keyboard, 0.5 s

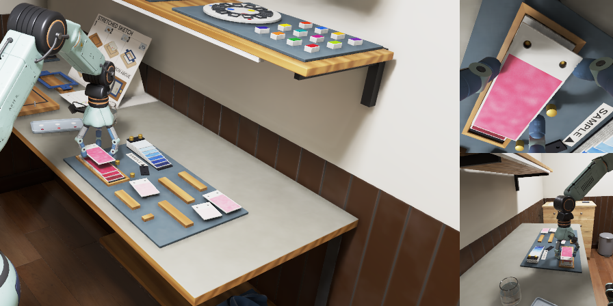R -331 781 1516, -1 100 -1, 76 2 65, 73, tips 0 -44 148, 38 23 147, -38 23 147. Base. Camera 833, 5 44 90, 99 -10 0

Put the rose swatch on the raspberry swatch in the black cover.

> f6 x15
